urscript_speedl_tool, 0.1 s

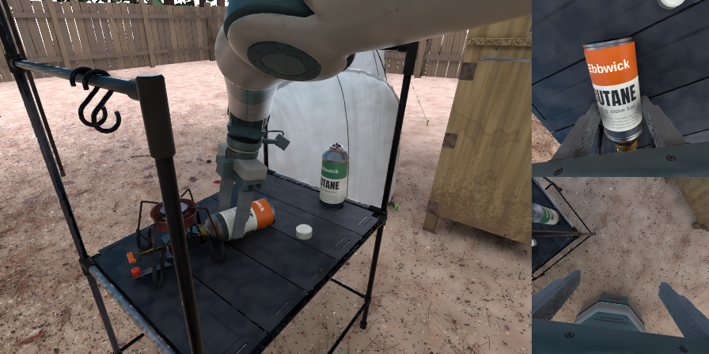R 502 -18 625, 0 100 0, 100 0 6, 128. L -85 390 570, -21 98 -1, 52 10 -85, 64. Camera 429, -1 44 90, 100 2 0

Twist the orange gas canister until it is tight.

speedl(in_tool([0.000, -0.001, 0.000, 0.00, 0.00, 0.00]), a=5) # right
rq_move(0) # right
speedl(in_tool([-0.001, 0.000, 0.000, -0.01, 0.00, 0.02]), a=5) # left
rq_move(107) # left
